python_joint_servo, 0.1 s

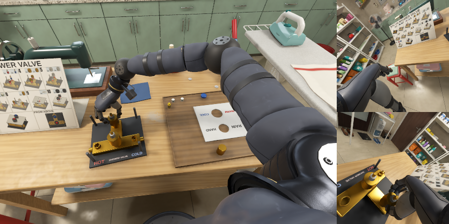R joints 88 26 -106 76 123 -46 -53, 571 -34 88, 0 0 -100, 5 100 0, 31, tips 15 21 124, 24 66 125, 6 68 125, -10 43 56, -22 41 51. L joints -37 62 85 133 85 -105 23, 291 466 313, 0 0 -100, -98 -18 0, 96, tips 15 12 123, 21 -106 124, 4 -106 125, -13 -107 122, -28 -104 102. Torso joints 647. Base. Head -30 50. Camera 117 -38 594, 56 -32 -77, -50 -87 0
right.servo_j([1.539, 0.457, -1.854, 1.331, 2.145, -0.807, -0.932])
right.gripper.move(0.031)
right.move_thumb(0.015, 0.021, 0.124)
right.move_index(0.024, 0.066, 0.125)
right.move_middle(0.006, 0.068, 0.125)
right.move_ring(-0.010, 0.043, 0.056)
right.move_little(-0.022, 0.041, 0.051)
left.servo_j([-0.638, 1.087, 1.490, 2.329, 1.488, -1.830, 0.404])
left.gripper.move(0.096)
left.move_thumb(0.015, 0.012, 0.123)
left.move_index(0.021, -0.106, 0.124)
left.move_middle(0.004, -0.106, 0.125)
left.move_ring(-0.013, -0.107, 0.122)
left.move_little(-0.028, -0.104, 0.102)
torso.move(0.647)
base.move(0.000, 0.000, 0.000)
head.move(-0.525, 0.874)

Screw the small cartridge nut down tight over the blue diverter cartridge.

right.servo_j([1.575, 0.478, -1.908, 1.399, 2.084, -0.702, -0.753])
right.gripper.move(0.016)
right.move_thumb(0.015, 0.046, 0.118)
right.move_index(0.022, 0.055, 0.122)
right.move_middle(0.006, 0.055, 0.121)
right.move_ring(-0.010, 0.044, 0.056)
right.move_little(-0.021, 0.041, 0.051)
left.servo_j([-0.637, 1.088, 1.491, 2.330, 1.489, -1.831, 0.406])
